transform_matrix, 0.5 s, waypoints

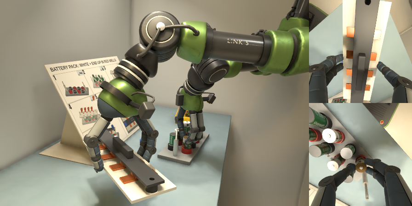R 516 -30 63, 0 0 -100, -46 89 0, 20, tips 0 -19 145, 12 18 147, -12 18 147. L 684 237 123, 0 0 -100, 86 51 0, 74, tips 0 46 145, 12 -45 147, -12 -45 147. Base. Camera 642 675 348, -3 -97 -25, -100 2 4
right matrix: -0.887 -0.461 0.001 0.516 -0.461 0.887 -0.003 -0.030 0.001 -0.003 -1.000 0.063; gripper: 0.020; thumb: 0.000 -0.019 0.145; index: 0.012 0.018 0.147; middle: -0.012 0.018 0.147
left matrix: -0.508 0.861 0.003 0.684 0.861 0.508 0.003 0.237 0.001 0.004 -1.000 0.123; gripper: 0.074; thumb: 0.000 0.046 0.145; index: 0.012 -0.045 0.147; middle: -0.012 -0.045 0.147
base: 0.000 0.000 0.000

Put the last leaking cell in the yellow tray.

right matrix: -0.880 -0.475 -0.001 0.516 -0.475 0.880 -0.004 -0.031 0.003 -0.003 -1.000 0.089; gripper: 0.002; thumb: 0.000 -0.010 0.142; index: 0.012 0.011 0.144; middle: -0.012 0.010 0.144
left matrix: -0.508 0.861 0.003 0.684 0.861 0.508 0.003 0.236 0.001 0.004 -1.000 0.125; gripper: 0.059; thumb: 0.000 0.023 0.142; index: 0.012 -0.024 0.145; middle: -0.012 -0.025 0.145
